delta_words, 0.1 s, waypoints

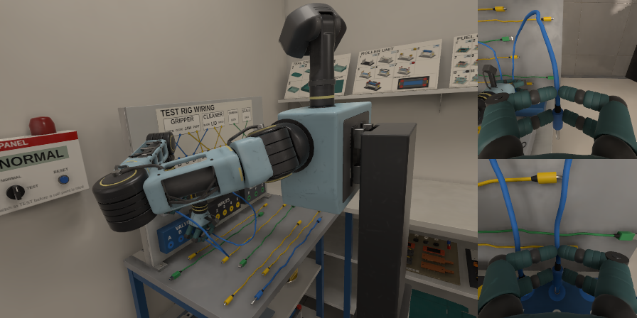R -191 537 921, -9 99 6, -58 0 -82, 0, tips 19 -7 107, 19 8 107, -19 12 108, -19 -12 107. L -233 333 737, 0 100 0, -60 0 -80, 0, tips 19 8 108, 19 -8 107, -19 -11 107, -19 13 107. Base. Camera 602, -2 23 97, 100 8 0

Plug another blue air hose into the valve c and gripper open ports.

R left 9 up 1 away 6 tipaway 0t500512489i500482483m500480482r500519482 L left 1 tipaway 0 open 1t500486488i500518483m500519483r500481483 B500499500
